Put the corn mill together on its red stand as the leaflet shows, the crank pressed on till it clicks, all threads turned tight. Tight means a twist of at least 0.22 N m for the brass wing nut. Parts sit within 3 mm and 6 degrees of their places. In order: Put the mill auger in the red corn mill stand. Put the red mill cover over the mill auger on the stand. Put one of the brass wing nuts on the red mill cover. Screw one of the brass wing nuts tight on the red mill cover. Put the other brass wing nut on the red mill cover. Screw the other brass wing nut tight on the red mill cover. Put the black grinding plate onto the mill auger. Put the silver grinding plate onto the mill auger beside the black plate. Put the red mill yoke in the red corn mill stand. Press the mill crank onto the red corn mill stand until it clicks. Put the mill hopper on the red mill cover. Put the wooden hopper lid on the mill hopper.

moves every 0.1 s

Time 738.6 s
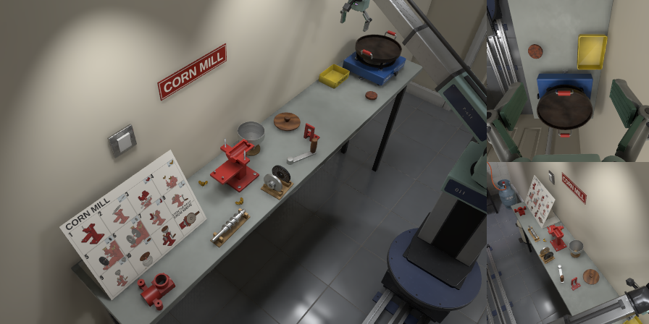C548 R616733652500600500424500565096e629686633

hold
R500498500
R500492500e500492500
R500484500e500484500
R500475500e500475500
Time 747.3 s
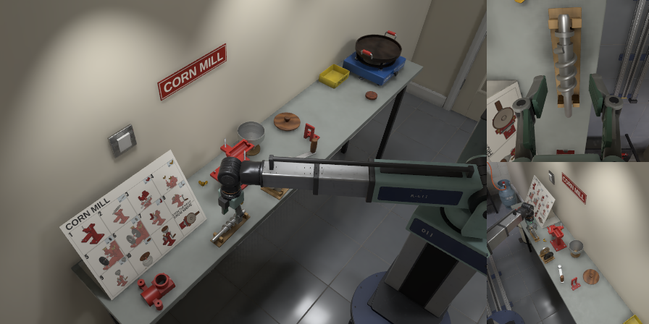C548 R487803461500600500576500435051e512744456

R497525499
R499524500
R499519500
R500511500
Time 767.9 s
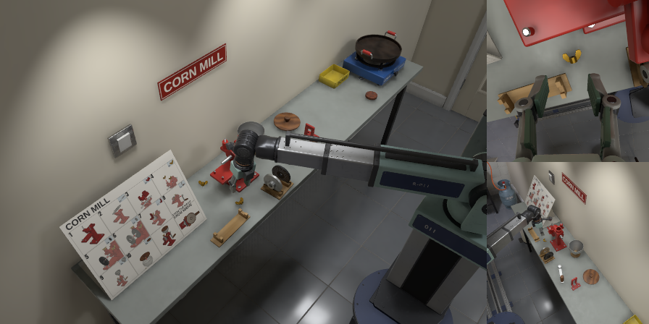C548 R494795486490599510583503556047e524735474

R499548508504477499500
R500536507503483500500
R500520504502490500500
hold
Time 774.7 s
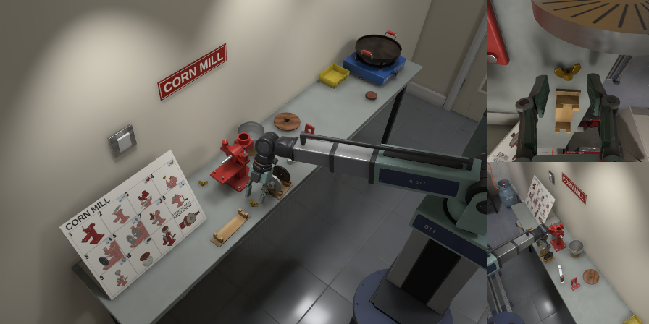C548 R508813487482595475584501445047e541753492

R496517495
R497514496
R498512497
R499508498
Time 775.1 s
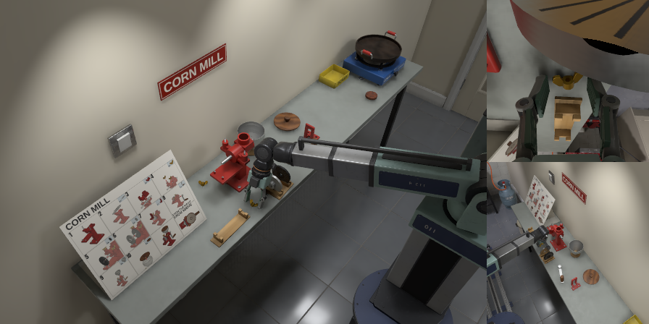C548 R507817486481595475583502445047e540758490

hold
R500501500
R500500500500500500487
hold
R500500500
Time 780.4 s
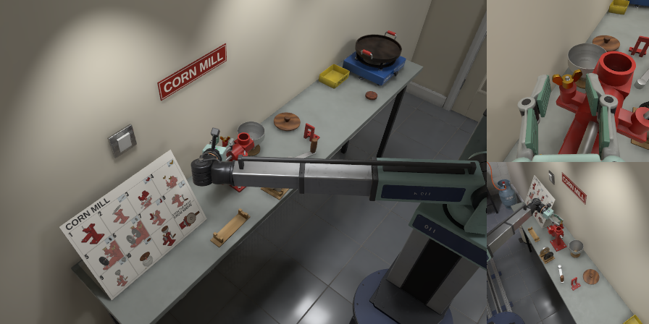C548 R480770518526531591596498473043e490750462

R495481491483500505500
R497475502472500508478
R499472511463500510500
R502476518458500512483
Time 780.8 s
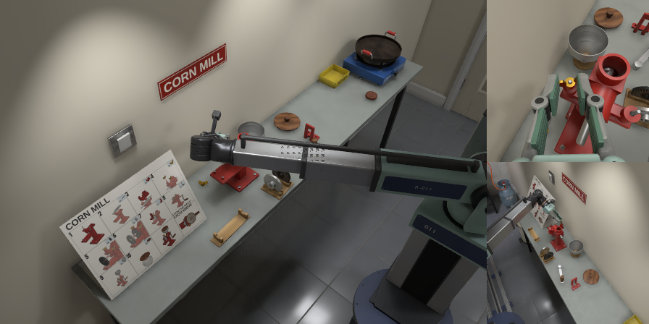C548 R479762518522561576596498473018e490731467

R504484522456500513500
R505494524456500513490
R505503521456500513500
R504508517457500513500
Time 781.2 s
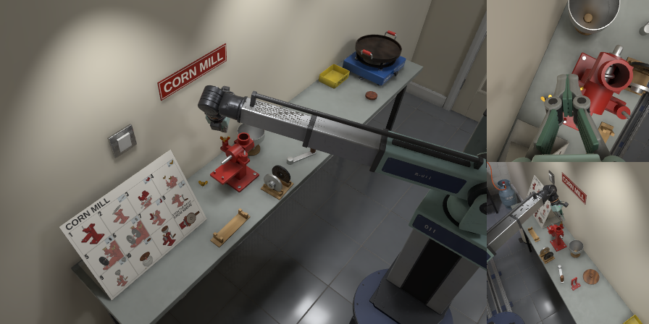C548 R481760526511593536596499473000e497711493

R503512512459500512500
R502514508467500510500
R501517504479500506500
R500516501489500503500
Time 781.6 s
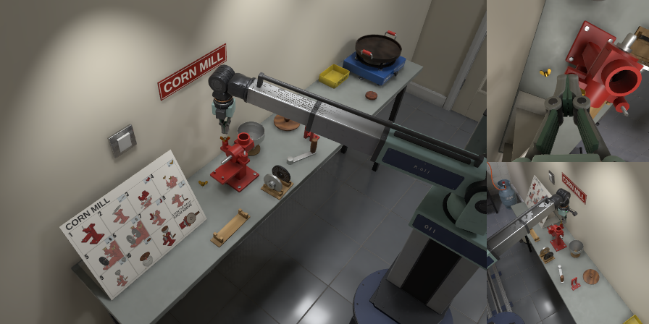C548 R482765529501600502596500474000e503710515

hold
R500505500499500501500
hold
hold
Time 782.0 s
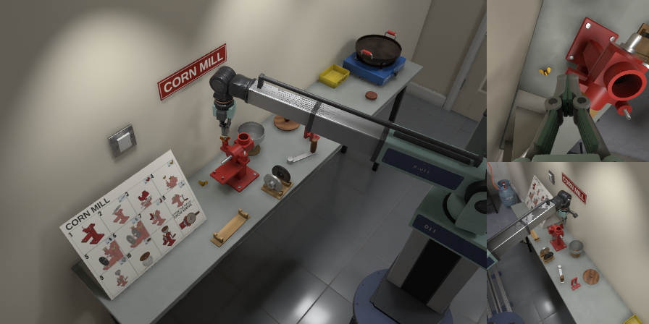C548 R482767529500600500596500474000e504712517

hold
R508500496500496500500
R516500491500491500500
R519500484500488500500
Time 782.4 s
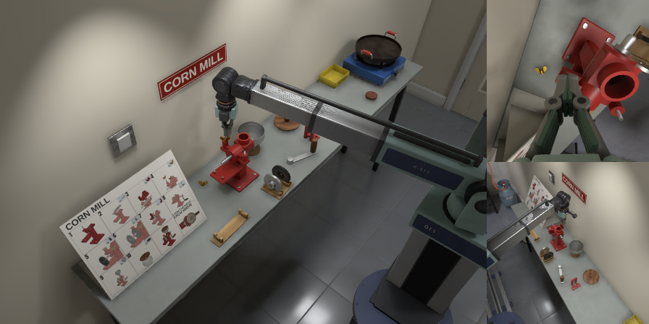C548 R485767527500600500598500479000e506712516

R515500479500487500500
R505500476500486500500
R496500474500486499500
R486500477500486499500
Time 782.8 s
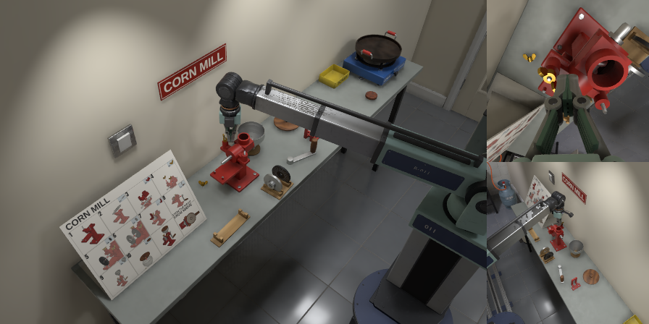C548 R486767519500600500600500495000e509712509

R479500484500487500500
R474501495500487500500
R473500503499486501500
R477501513500486500500
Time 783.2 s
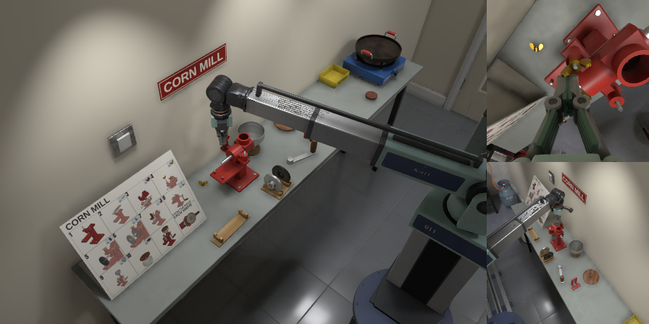C548 R478767517500600500599500511000e502712507

R485500521500487500500
R495500525500487500500
R502500527500487500500
R513501523500486500500
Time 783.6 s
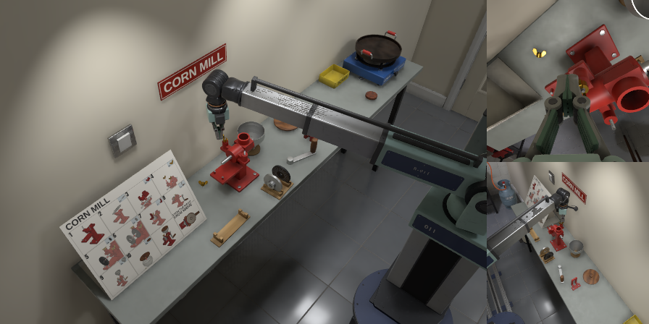C548 R476767525500600500597500526000e498712514

R520500516500487500500
R526500507500487500500
R528500499500487500500
R523500486500486500500
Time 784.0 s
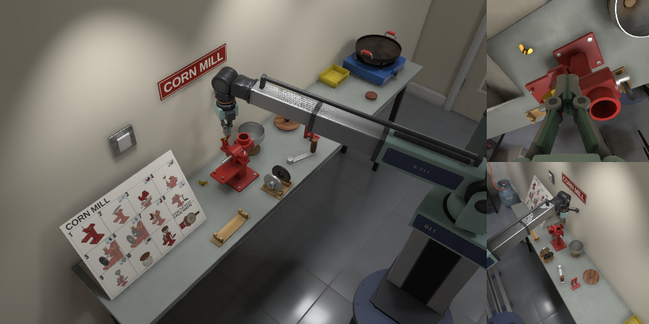C548 R484767528500600500592500540000e505712517

R516500479501486500500
R507500474500486500500
R498500473500487500500
R487500478500487500500
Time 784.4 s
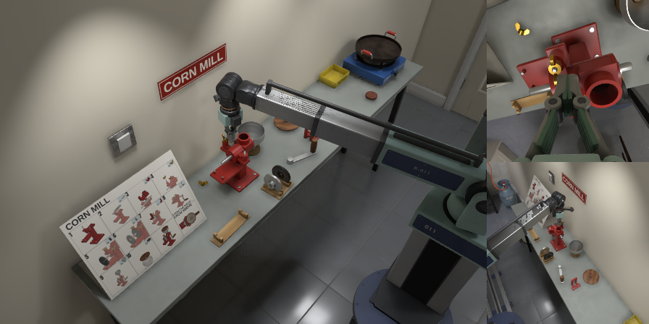C548 R486767520500600500584500554000e509713510

R480501484500487500500
R474500492500486500500
R473501502500486500500
R478500514500487500500
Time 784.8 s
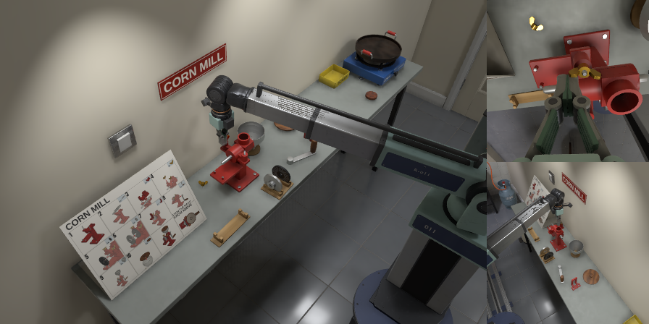C548 R479767517500600500574500567000e502713507

R483500521500487500500
R492500525500487500500
R502500526500487500500
R513500522500487500500
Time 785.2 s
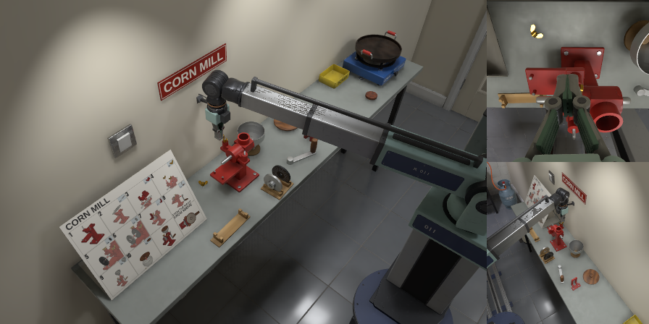C548 R476767525500600500563500577000e498713513

R520500518500487500500
R526500509500486500500
R526500498500486500500
R523500487501486500500
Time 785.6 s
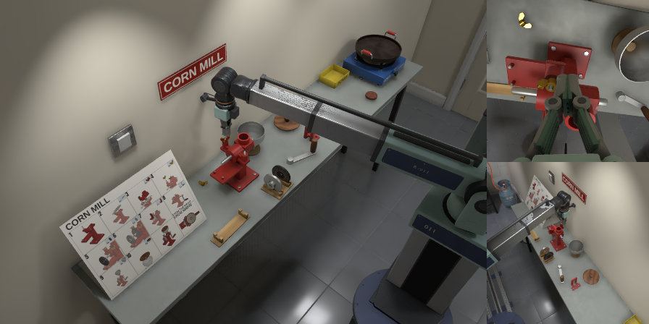C548 R484767528499600500550501586000e505713517

R518500480501487499500
R508500475500487500500
R498501474500487500500
R488501477500486500500
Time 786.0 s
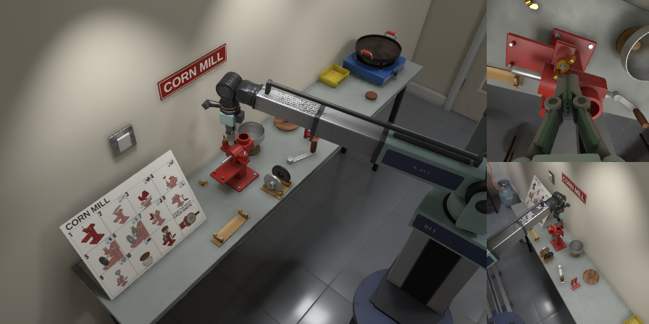C548 R486767520500600500537500593000e509713510

R481500481500486500500
R475500492500487500500
R474500502500487500500
R476500511500487500500
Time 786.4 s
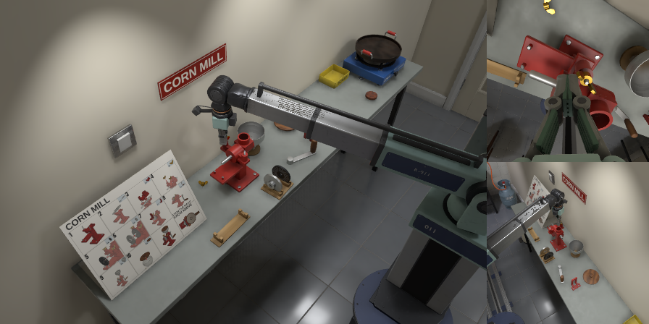C548 R479767517500600500521500598000e503713506

R482501519500487500500
R492500525500487500500
R502500526500487500500
R511500525500486500500
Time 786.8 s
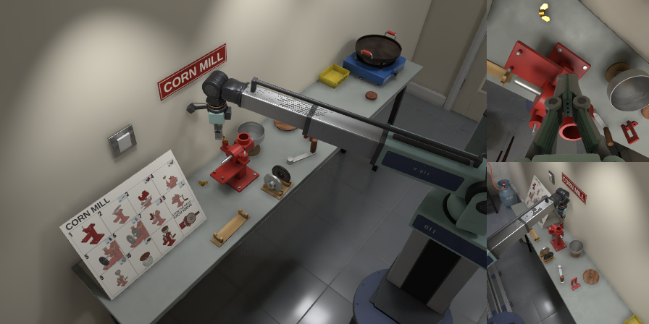C548 R476767525500600500506500600000e498713513

R519500518500486500500
R525500508500486500500
R527500500501487500500
R525500489500487500500
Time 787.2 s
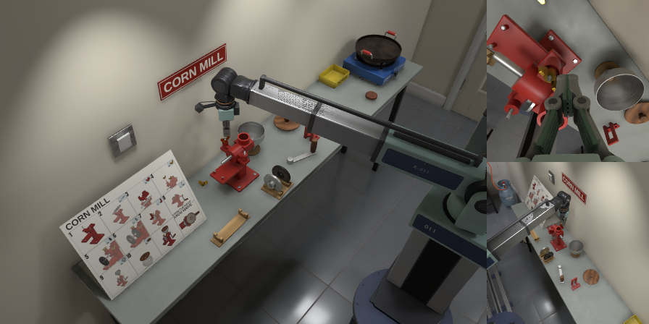C548 R484767528499600500490500600000e505713516

R518500481500487500500
R508501475500487499500
R500500473500486499500
R489500475500487500500
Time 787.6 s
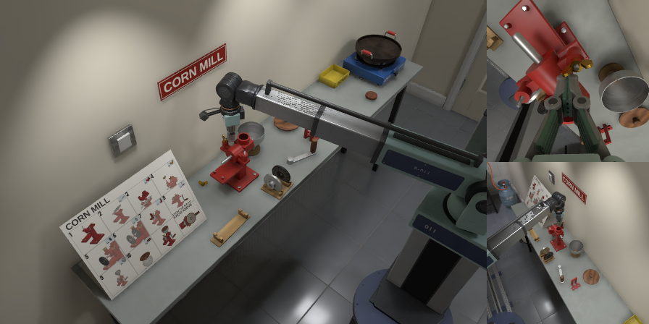C548 R487767520500600500475500597000e509713510

R481500482500489500500
R476500492500492500500
R472500499
R475501511
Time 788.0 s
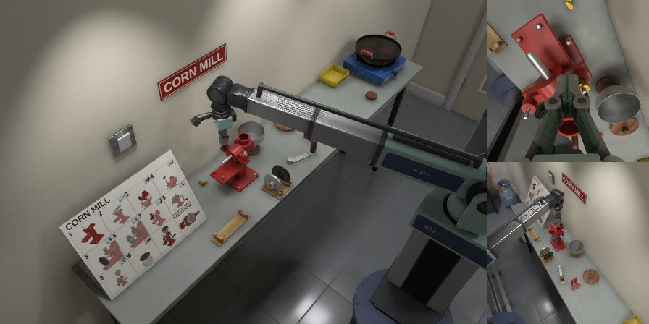C548 R479767517500600500466500594000e503713506

R482501519
R491500524
R500500527
R511500524
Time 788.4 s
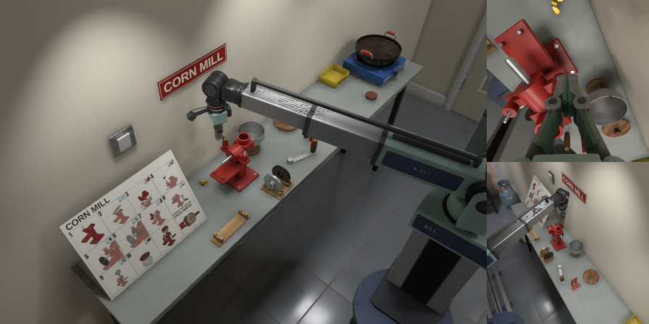C548 R476768525500600500466500594000e498713513

R517499518500500500510
R516493509500500500508
R512488501500500500526
R507487487
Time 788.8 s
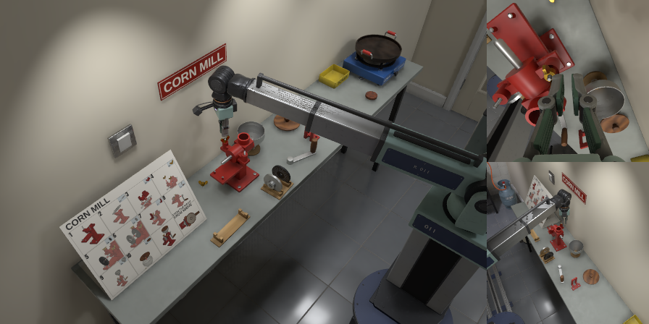C548 R481765528500600500467500594012e503711517

R504492479
R502497483
R501499491
hold
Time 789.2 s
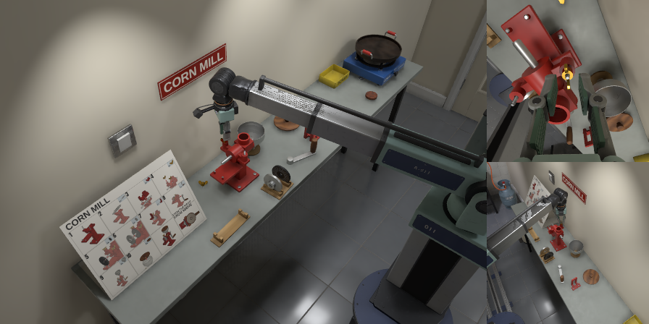C548 R481764522500600500466500594026e504710512

hold
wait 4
R500504500500498500500
R500508500500495500500
R500511500500493500500
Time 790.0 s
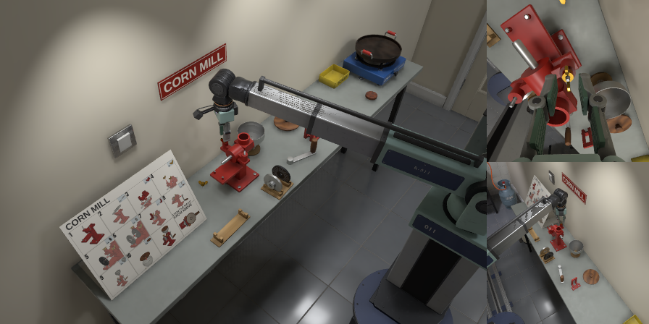C548 R481765522500600500463500593026e504711512

R500510500500493500500
R500507500500495500500
hold
hold
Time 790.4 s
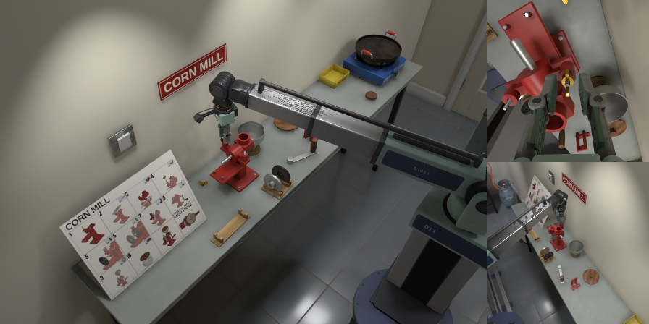C548 R481768522500600500458500591026e504713512

R501500500500500500474
hold
hold
R500500500
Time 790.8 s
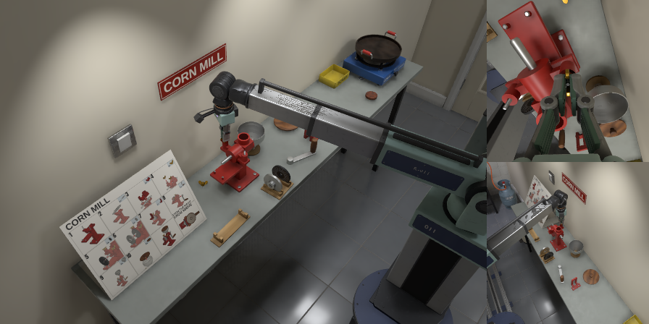C548 R481768522500600500458500591005e504713512

hold
hold
R500500500500503500500
R500500500500516500500
R500500500500532500500
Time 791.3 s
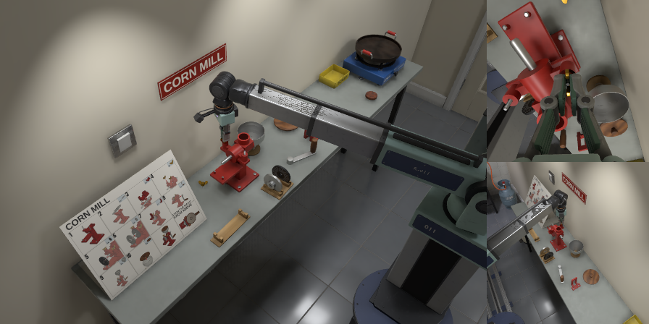C548 R481768522500600500462500593005e504713512

R500500500500544500500
R500500500500549500500
R499500500500550500500
R499500500500548500500
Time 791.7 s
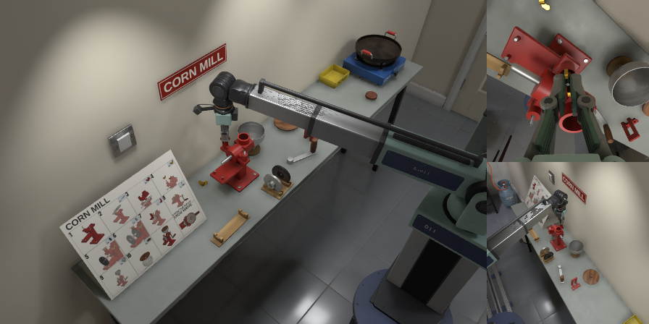C548 R481768522500600500514500599005e504713511

R500500500500535500500
hold
R500500500500508500500
hold
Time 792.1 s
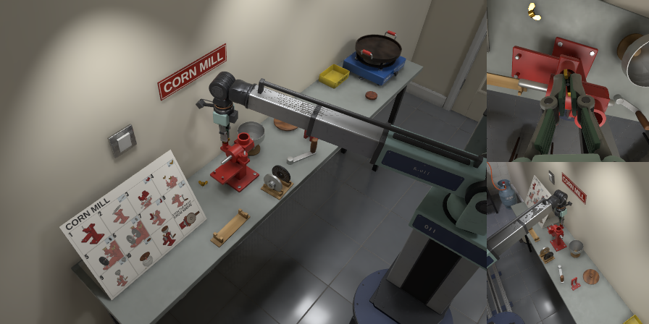C548 R481768522500600500541500591005e504713511

hold
hold
R500500500500502500516
hold
hold
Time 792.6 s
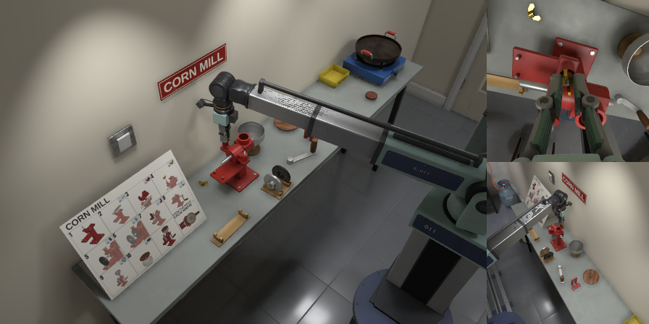C548 R481768522500600500543500591022e504713511

hold
R499495500500500500504
R499486499
R494479495500501500510
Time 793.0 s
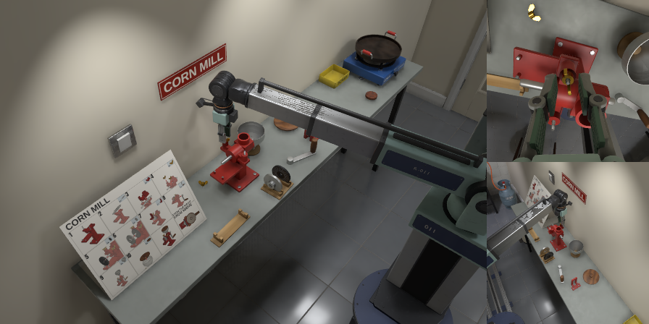C548 R481766522500600500543500590026e504712511

R487476489500504500500
R478479482500510500505
R473483477500517500500
R471496477500524500503
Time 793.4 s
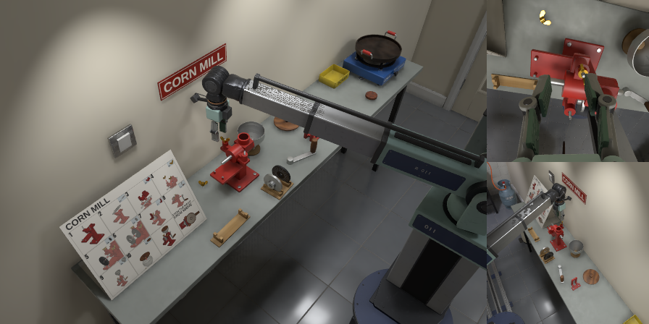C548 R475759517500600500551500586041e498705507

R473513481500530500500
R475532486500533500500
R479547492500535500500
R482555496499534500500
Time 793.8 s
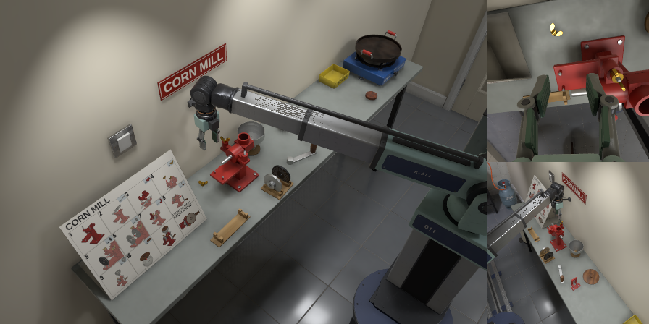C548 R467766512500600500579499562044e490712503

R485559499500533501500
R486559501500531501503
R488559502500530501500
R489559503500529500500
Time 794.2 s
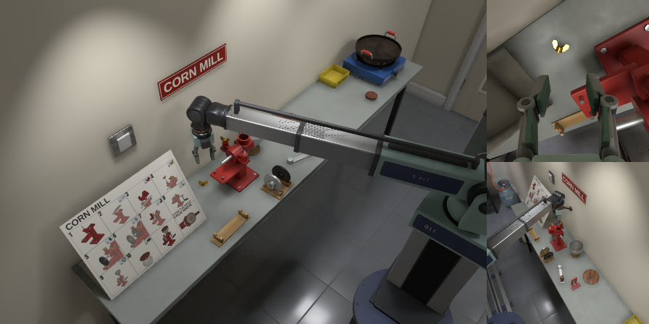C548 R462786512500600500596500529045e485729503

R490558503500527500500
R491551503500524500500
R493540502500518500500
R496526502500512501500
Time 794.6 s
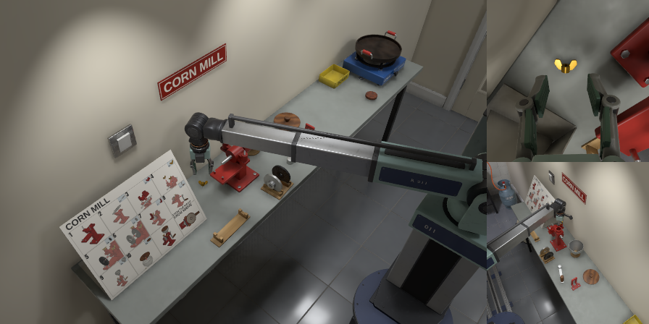C548 R459804513500600500600500501047e482745504

R498513501
hold
R500501500500501500500
hold
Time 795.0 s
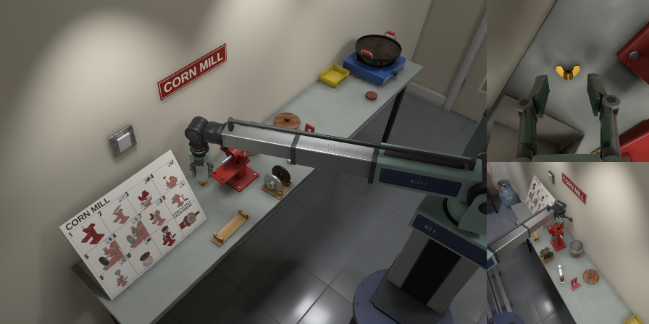C548 R458807513500600500600500495047e482748504

hold
R500506500
R500512500500501500500
R500518500
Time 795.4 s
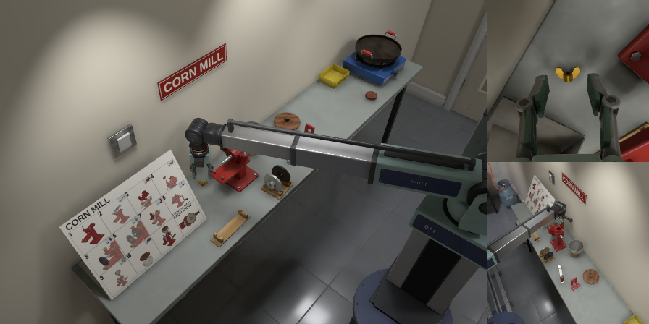C548 R458810513500600500600500494047e482750504

R500519500
R500518499
R500516498
R500515497
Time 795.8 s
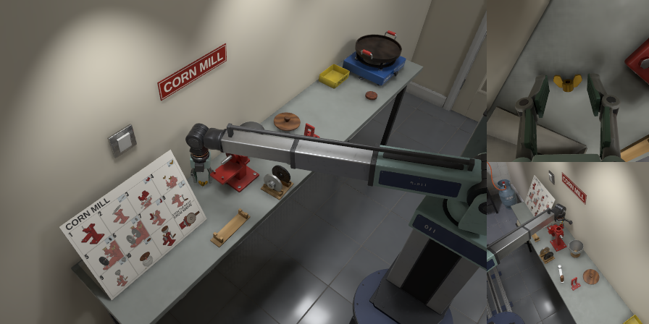C548 R458816513500600500600500494047e481755504

R500512497
R500508498
hold
hold
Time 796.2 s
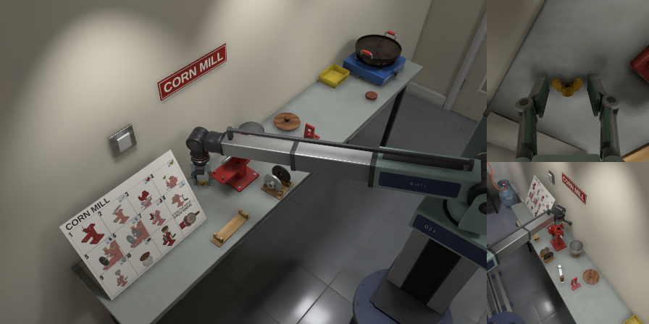C548 R458818512500600500600500494047e481758503

R500500500500500500487
hold
hold
hold
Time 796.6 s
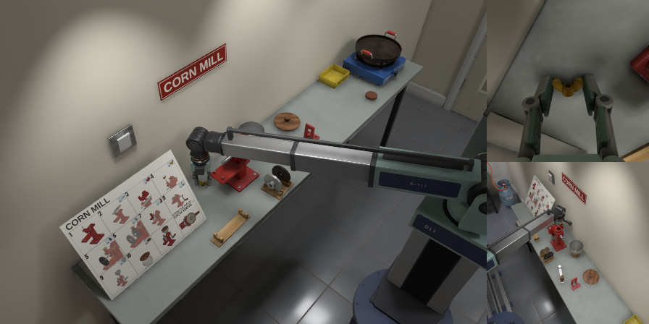C548 R458818512500600500600500494037e481758503

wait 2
R500492502
R500483504
R500472504
R501466502502501499500
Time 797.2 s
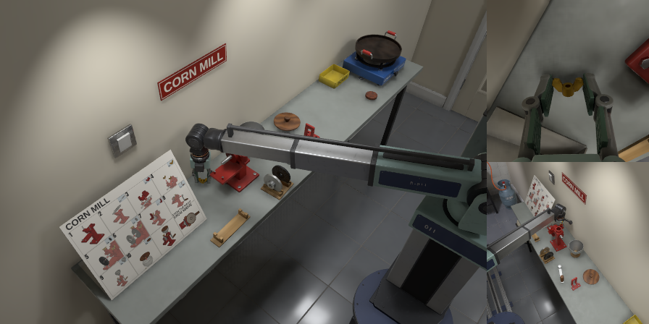C548 R458814513500600500600500494037e482754504

R505460501510501498500
R511453501521502496500
R517446502531503494500
R520439502539504492500
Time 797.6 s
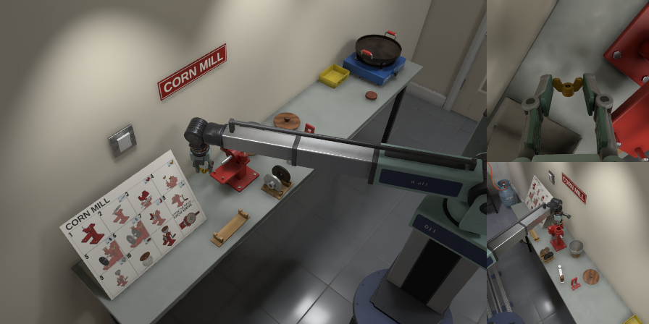C548 R461799514504598519600498492037e483742495

R521435502543505492500
R522432501544504492500
R524432500545504493500
R526434498546503493500
